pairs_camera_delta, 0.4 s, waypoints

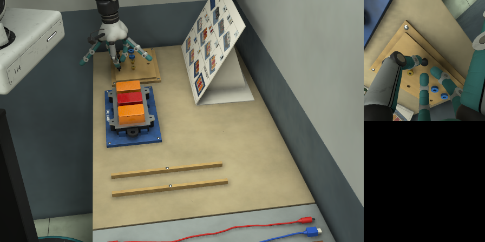R -224 -211 1810, 9 83 55, 3 -55 83, 25, tips 0 -20 147, 117 -38 125, 12 16 147, -12 16 147, -117 -38 125. Base. Camera 901, -3 -82 -57

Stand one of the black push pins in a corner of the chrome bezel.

position x=+1 y=+9 z=+6 rotation rx=+0.1 ry=+0.1 rz=+0.0 grip=-1 thumb thumb_x=+0 thumb_y=+0 thumb_z=+0 index index_x=-4 index_y=+1 index_z=+4 middle middle_x=+0 middle_y=+0 middle_z=+0 ring ring_x=+0 ring_y=+0 ring_z=+0 little little_x=+4 little_y=+1 little_z=+4 | base forward=+0 left=+0 turn_left=+0.0
